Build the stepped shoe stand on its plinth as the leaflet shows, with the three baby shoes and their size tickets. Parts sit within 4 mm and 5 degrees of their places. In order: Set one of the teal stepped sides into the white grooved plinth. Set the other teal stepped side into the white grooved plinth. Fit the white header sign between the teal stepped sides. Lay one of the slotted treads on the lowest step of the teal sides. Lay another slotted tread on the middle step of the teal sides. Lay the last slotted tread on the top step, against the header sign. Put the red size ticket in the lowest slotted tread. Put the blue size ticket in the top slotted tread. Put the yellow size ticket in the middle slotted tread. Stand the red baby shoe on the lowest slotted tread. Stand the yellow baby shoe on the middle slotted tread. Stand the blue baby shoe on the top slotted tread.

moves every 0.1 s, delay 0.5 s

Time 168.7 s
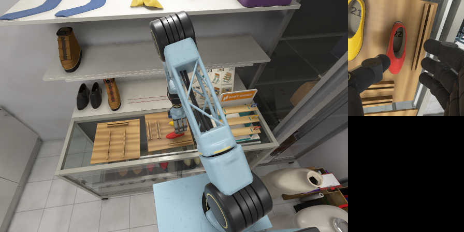C553 R509734401506597477526476407048t500463676i530534678m500534678r470534678e500561368 E488553

R501528499e478528504
R500522499500499500500e482523502
R500517500e487518502
R501515500e490515502
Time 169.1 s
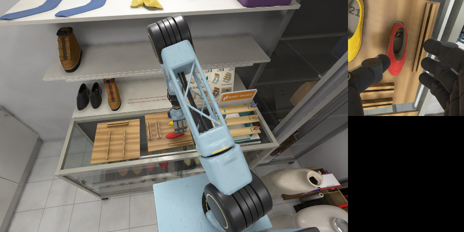C553 R509738401506597477526476407048t500463676i530534678m500534678r470534678e498564369 E488553

R500514500e492513502
R500513500e493512501
R500509500
hold
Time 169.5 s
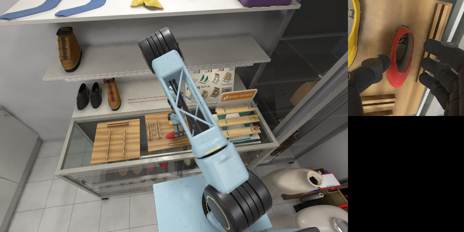C553 R509748400507597476528475407048t500463676i530534678m500534678r470534678e490575371 E488553

hold
hold
hold
Rt500504500i500496500m500497500r500497500
